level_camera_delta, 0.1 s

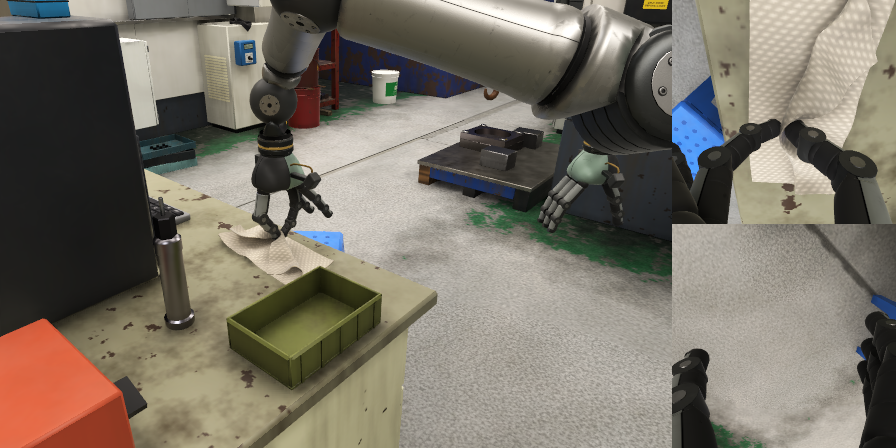R 506 438 936, 0 100 0, -100 0 -7, 126, tips 0 -75 145, 23 74 147, 0 74 147, -23 74 147. L -101 407 823, 0 100 0, -71 0 -71, 1, tips 0 10 145, 23 -100 131, 0 -9 147, -23 -95 135. Camera 1145, 0 43 90, 100 0 0

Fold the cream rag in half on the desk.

R500500500 L501498502500500500521t500513500i500498498m500488500r500496497
